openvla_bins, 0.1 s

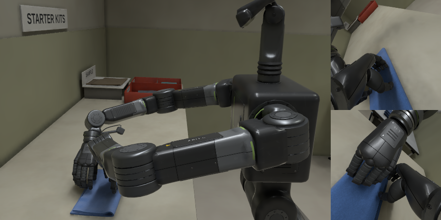R -264 256 1076, -4 96 26, -6 26 -96, 48, tips 15 15 124, 21 79 125, 4 78 125, -13 79 122, -28 81 109. L -174 265 1061, -3 95 32, -5 31 -95, 48, tips 15 -15 124, 21 -78 125, 4 -78 125, -13 -79 121, -28 -81 109. Base. Camera 602, 4 -96 -29

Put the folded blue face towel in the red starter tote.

128 131 129 128 128 128 128 128 128 128 128 128 128 128 128 128 128 128 128 128 128 128 128 131 128 128 128 128 129 128 128 128 128 128 128 128 128 128 128 128 128 128 128 128 128 128 128
